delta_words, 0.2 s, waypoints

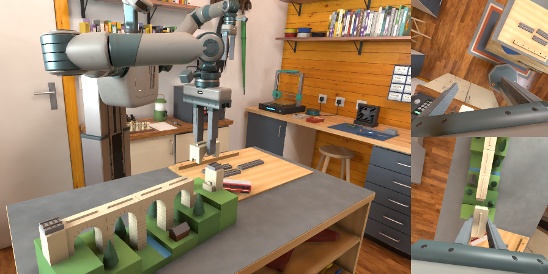R 8 252 732, 1 100 1, -72 0 69, 36. L 123 35 1611, 0 100 0, -35 0 -94, 128. Base. Camera 470, 1 29 96, 100 -4 0

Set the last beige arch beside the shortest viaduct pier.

R left 10 down 12 near 19 cw 2 close 10 L right 1 away 1 tipaway 0 B500500500
